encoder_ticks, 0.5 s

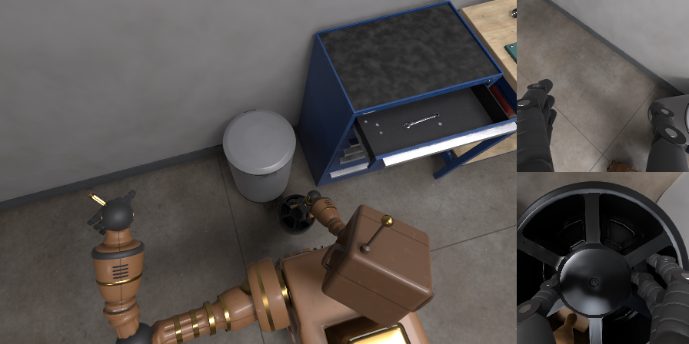R joints 13 -8 45 15 -59 -10, 446 -76 257, -2 34 -94, 100 7 0, 81, tips 0 -61 145, 23 63 146, 0 38 147, -23 49 146. L joints 29 106 105 -97 95 -47, 446 622 1087, 40 41 -82, 60 -79 -10, 126, tips 0 76 145, 23 -74 147, 0 -74 147, -23 -74 147. Torso joints 513. Camera 101 205 1975, 36 -7 -93, -27 -96 -3
2195,1963,2555,2214,1377,1932,81,0,-61,145,23,63,146,0,38,147,-23,49,146,2380,3257,3240,945,3128,1513,126,0,76,145,23,-74,147,0,-74,147,-23,-74,147,513

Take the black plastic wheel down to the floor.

2182,1961,2594,2208,1349,1940,66,0,-24,143,23,40,148,0,18,143,-23,35,147,2372,3275,3234,961,3116,1512,126,0,76,145,23,-74,147,0,-74,147,-23,-74,147,460
